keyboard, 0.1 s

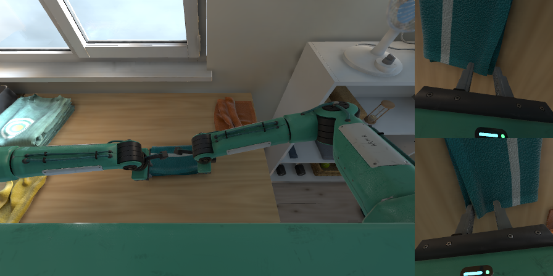R -13 672 340, 0 98 20, -6 -20 98, 36. L -240 671 312, -1 98 21, 6 21 -98, 37. Base. Head 0 54. Camera 1455, 0 81 58, 100 0 0

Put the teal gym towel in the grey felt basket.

R> d1 f1 s11 k3 L> f1 s11 k3
